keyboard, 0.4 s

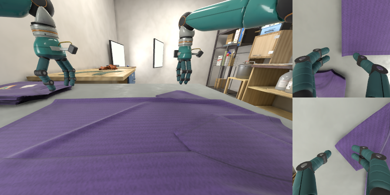R 173 82 487, 1 100 0, 1 0 -100, 51, tips 0 -34 145, 12 34 146, -12 34 146. L -315 76 356, 0 100 0, 1 0 -100, 59, tips 0 39 145, 12 -38 146, -12 -37 147. Base. Head 0 20. Camera 149, 0 34 94, 100 0 0

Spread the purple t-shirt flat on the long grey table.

R> f16 s6 x31 thumb 0 11 -2 index 0 -8 -1 middle 0 -8 -1
